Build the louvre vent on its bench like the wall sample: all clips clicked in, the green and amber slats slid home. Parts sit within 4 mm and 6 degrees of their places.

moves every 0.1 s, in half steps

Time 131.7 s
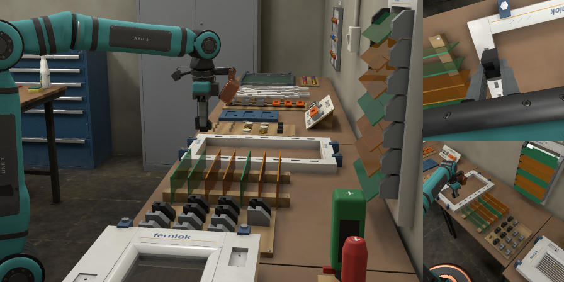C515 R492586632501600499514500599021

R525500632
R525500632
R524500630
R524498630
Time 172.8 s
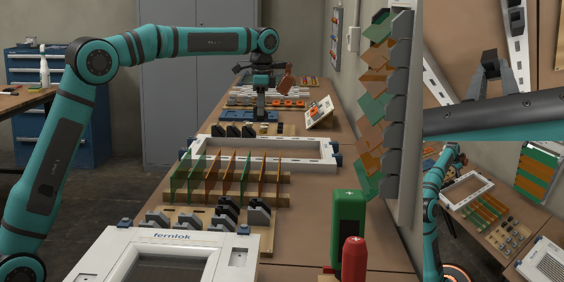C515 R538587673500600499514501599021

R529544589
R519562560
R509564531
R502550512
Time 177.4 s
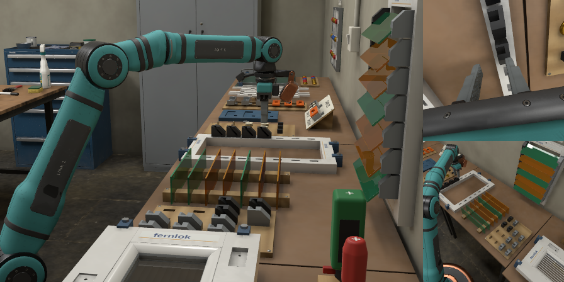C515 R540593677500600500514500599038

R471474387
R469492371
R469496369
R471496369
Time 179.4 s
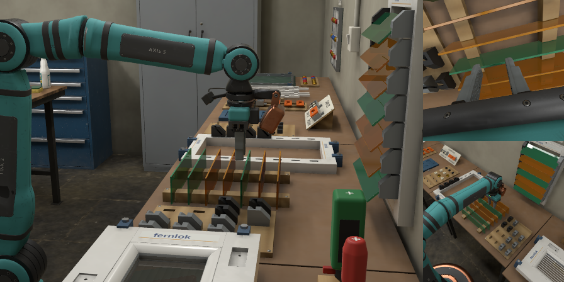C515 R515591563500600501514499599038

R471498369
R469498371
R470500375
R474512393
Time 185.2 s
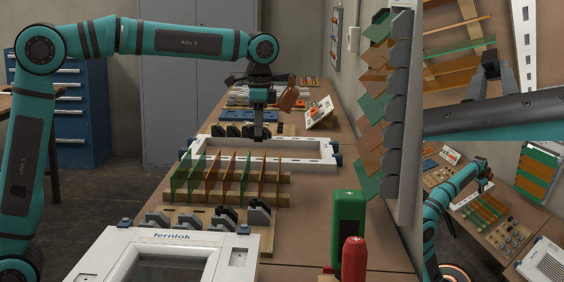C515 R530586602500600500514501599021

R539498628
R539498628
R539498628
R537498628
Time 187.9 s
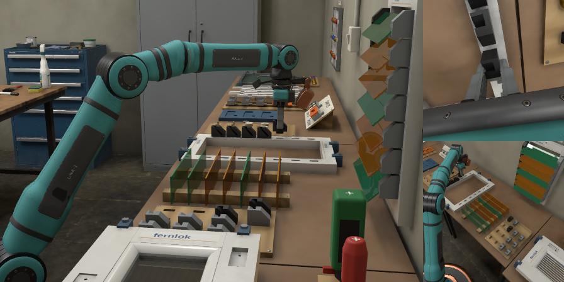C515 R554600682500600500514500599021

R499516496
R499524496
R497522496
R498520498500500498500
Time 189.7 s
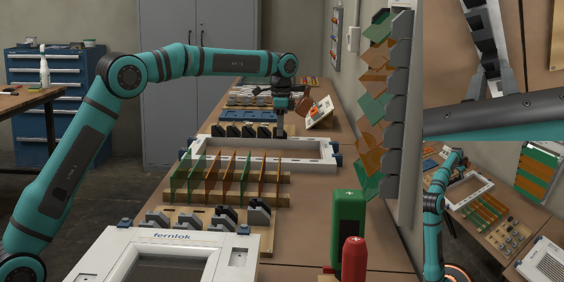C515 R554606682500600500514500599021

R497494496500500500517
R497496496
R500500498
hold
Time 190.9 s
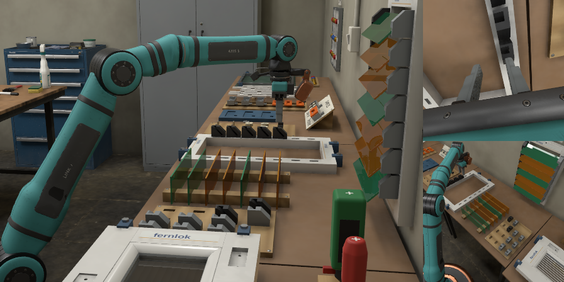C515 R552592673500600500514500599038

R461492372
R461496368
R461496368
R461496368
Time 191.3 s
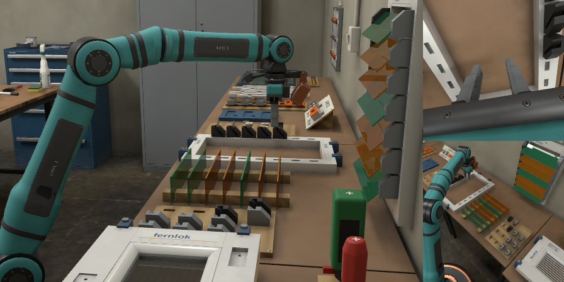C515 R545591650500600500514500599038

R459496369
R461498368
R461498368
R461498370
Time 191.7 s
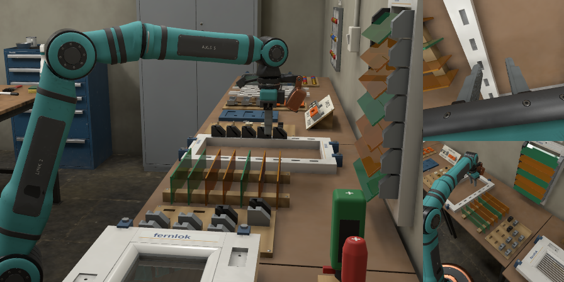C515 R539591630500600501514499599038

R459496371
R459496371
R461496370
R461498370
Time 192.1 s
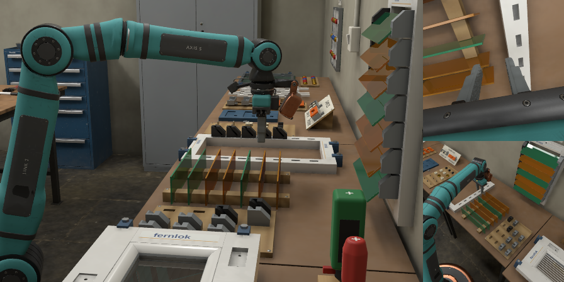C515 R532591604500600501514499599038

R461498370
R459496371
R459498371
R461496370
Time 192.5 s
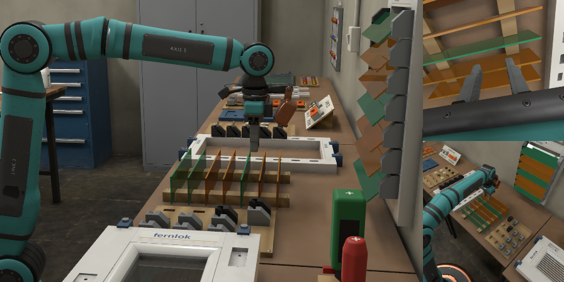C515 R525591581500600501514499599038

R461498370
R461498370
R459498371
R459498373
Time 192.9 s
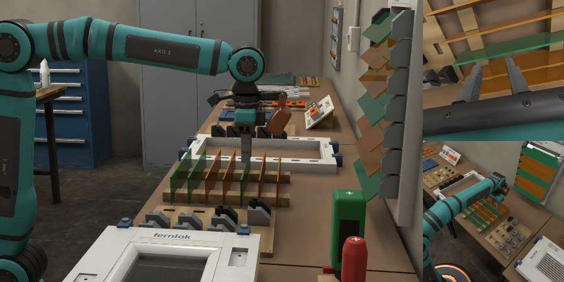C515 R518591558500600501514499599038

R459496373
R461496372
R461496372
R462500374
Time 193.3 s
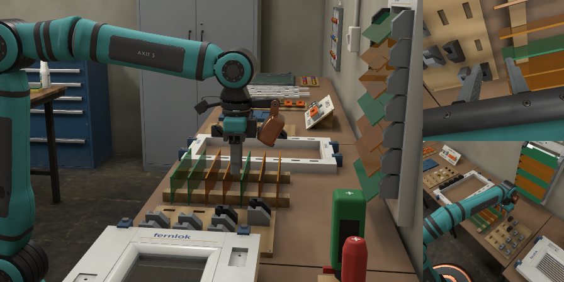C515 R511591536500600501514499599038

R466512392
R473524413
R484536448
R492536475
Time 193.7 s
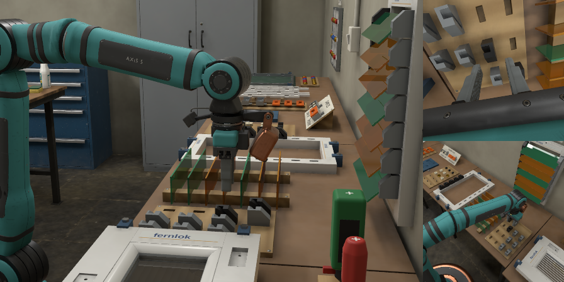C515 R507594520500600501514499599038

R495524493
R498510500
hold
R498498502
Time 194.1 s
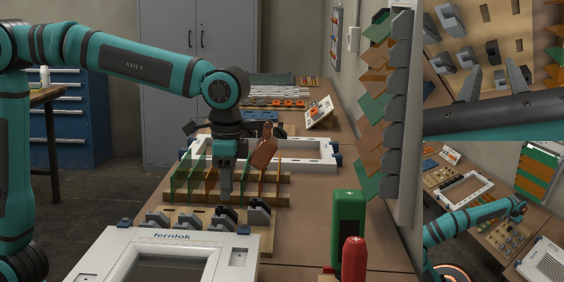C515 R506598518500600500514500599038

hold
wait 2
R499496504
R499498506
hold
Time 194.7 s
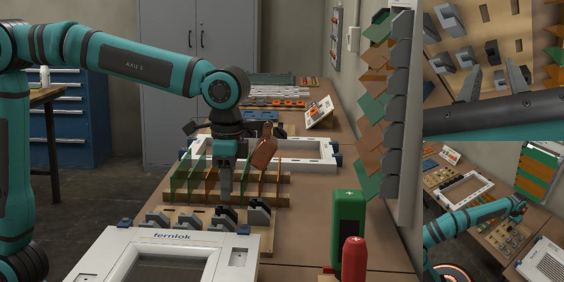C515 R506598518500600500514500599038

hold
hold
R496510501
R496524501
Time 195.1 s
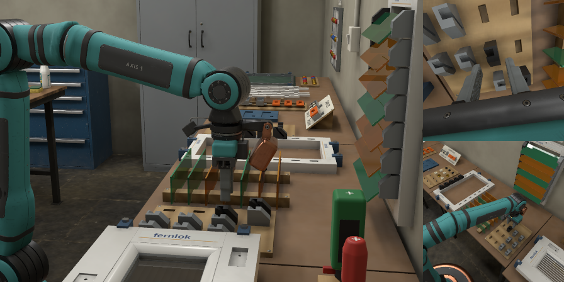C515 R506599518500600500514500599038

R496544503
R498554502
R498552502
R498540502
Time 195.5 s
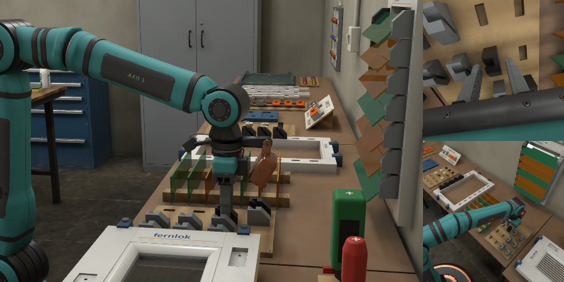C515 R506609518500600500514500599038

R498522502
R498508502
hold
R498498500500500500462
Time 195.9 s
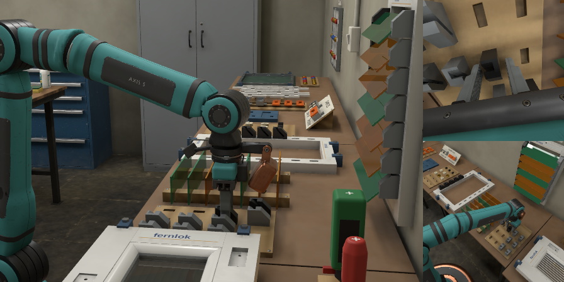C515 R506611519500600500514500599038

hold
hold
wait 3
R498496502
R498488502
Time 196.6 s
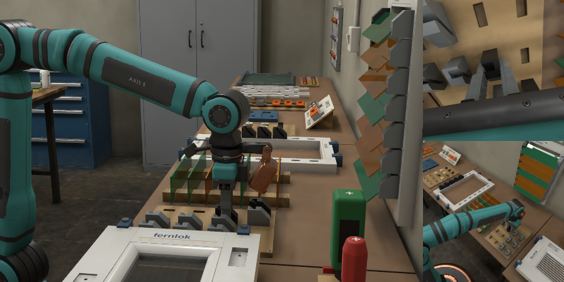C515 R506611518500600500514500599021

R498474502
R496450503
R498426502
R501402510
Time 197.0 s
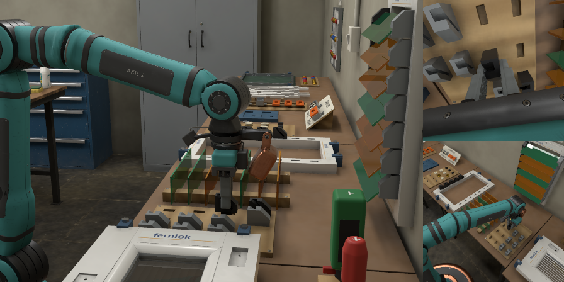C515 R506602519500600500514500599021

R507392523
R518406552
R528432581
R538464608
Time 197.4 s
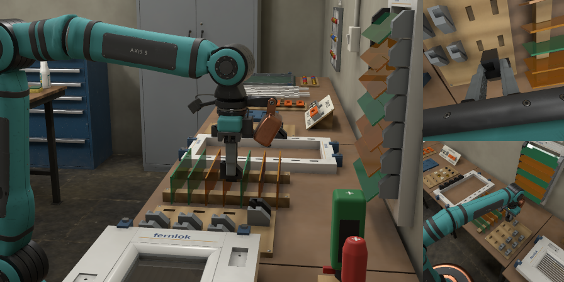C515 R510587528500600500514500599021

R544484621
R545496629
R545498631
R545498631
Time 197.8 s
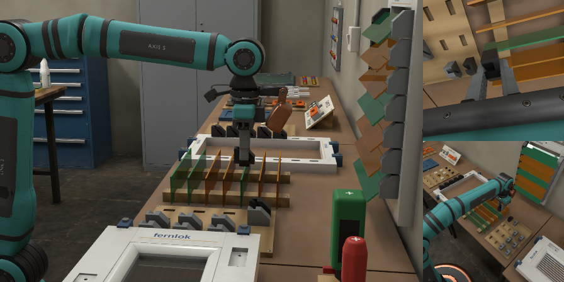C515 R518586550500600500514500599021

R545498629
R547498629
R547500629
R547500629
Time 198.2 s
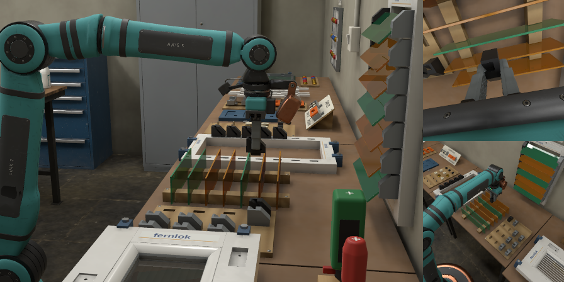C515 R527586573500600500514500599021

R547498629
R547498629
R547498629
R547498629
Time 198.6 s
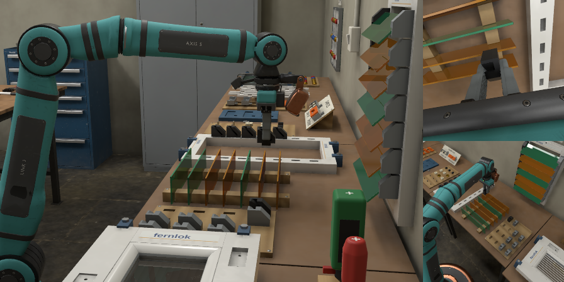C515 R535586596500600500514500599021

R547498627
R547498627
R547500627
R547500627
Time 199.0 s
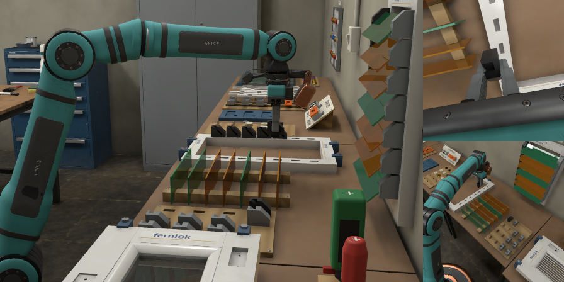C515 R544586619500600500514500599021

R545498627
R545498627
R545498627
R547498627
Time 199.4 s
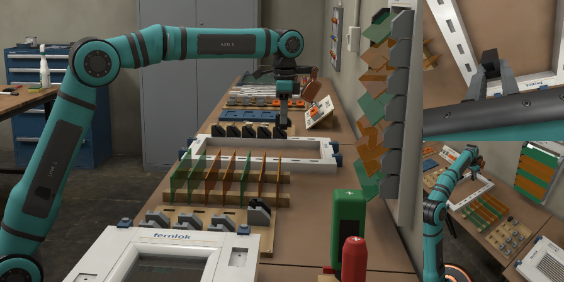C515 R552586641500600500514500599021

R546498625
R546498625
R546500625
R546506623
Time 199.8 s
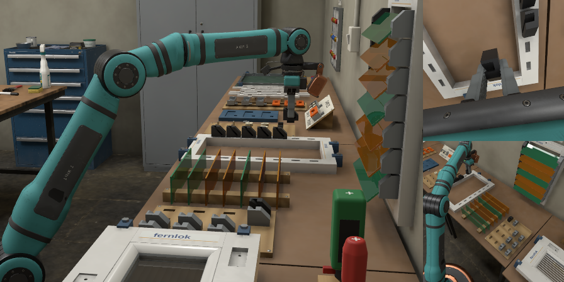C515 R560586661500600500514500599021

R543518615
R533542588
R521564560
R510566529
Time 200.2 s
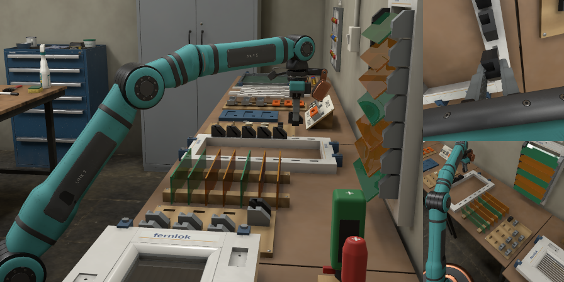C515 R567595679500600500514500599021

R502552512
R500528502
hold
hold
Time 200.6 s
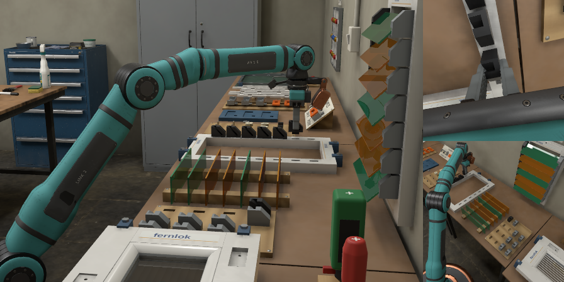C515 R567600680500600500514500599021

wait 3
R497496494
hold
R497494494
hold
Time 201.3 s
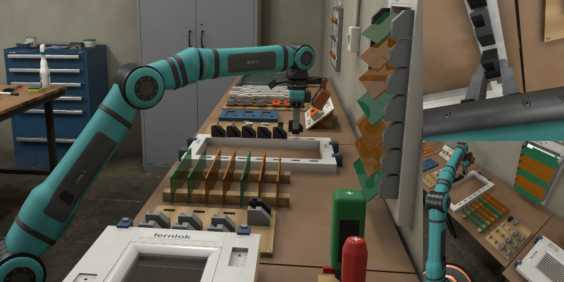C515 R567600680500600500514500599021

hold
hold
R499506496
R499516496
R497522496
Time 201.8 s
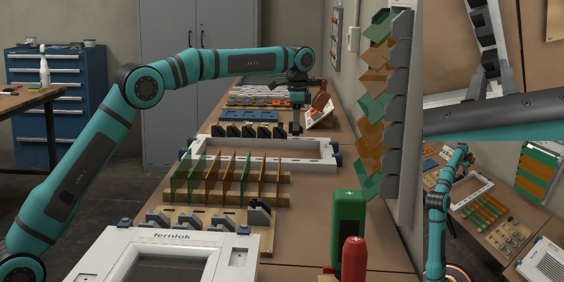C515 R567602680500600500514500599021

R498522498
R498518498
R500520498
R498522498
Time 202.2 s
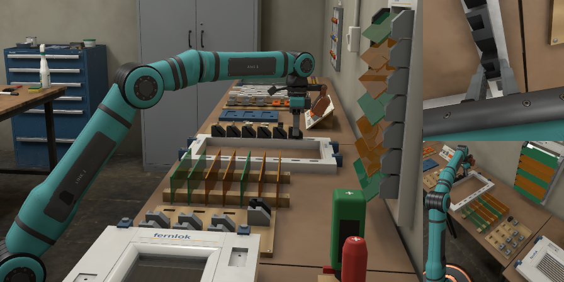C515 R567606680500600500514500599021

R498522498
R498524498
R497528496
R497530496
R498528498
R498518498
R498508498
R497498496
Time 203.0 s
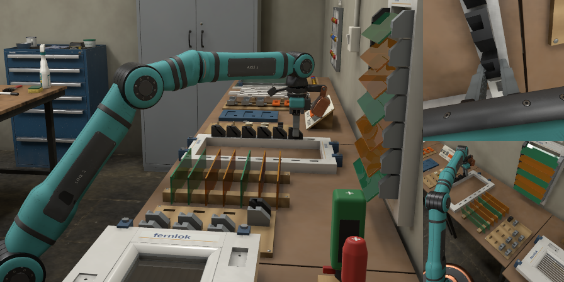C515 R567606680500600500514500599021

R497490496
hold
R497488496
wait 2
R497492496500500500517
R497496496
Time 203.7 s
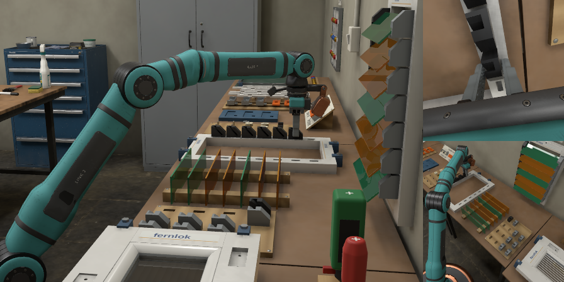C515 R567606680500600500514500599027

hold
R500502500
R500492500
R498476498
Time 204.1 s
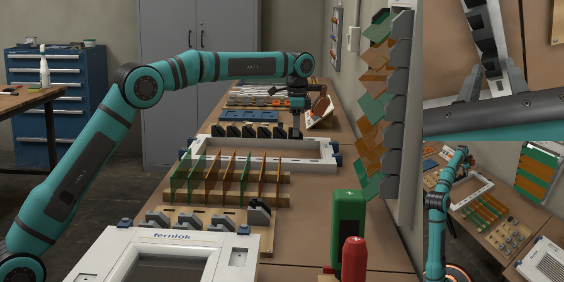C515 R567606680500600500514500599038

R497452496
R494434489
R489426467
R481432440
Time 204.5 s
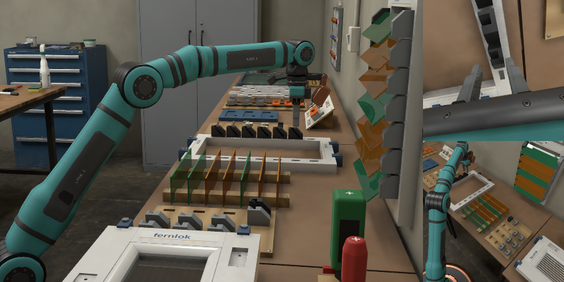C515 R567597678500600500514500599038

R475454409
R467474386
R466492374
R463496370
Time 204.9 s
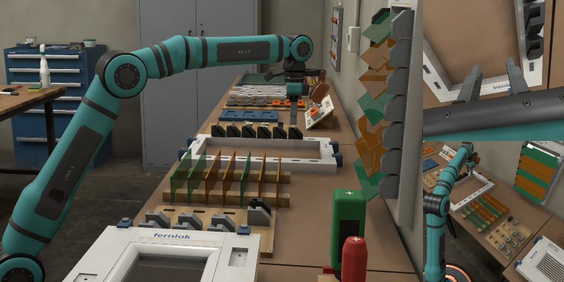C515 R561591657500600501514499599038

R463498370
R463496368
R463496368
R463496370
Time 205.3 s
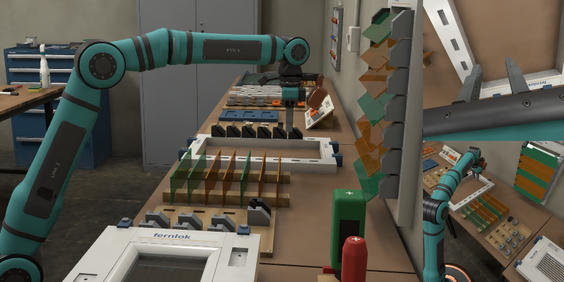C515 R555591634500600501514499599038

R463496370
R463496370
R463498370
R461498370
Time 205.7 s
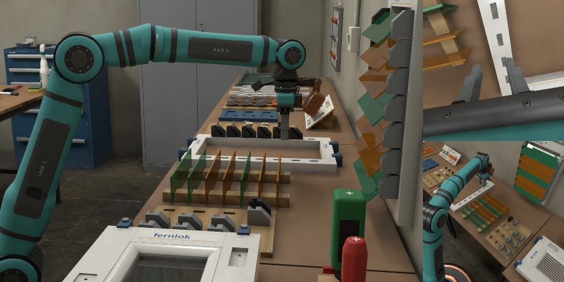C515 R549591614500600501514499599038

R461496370
R463496370498500500500
R463496370
R463498372
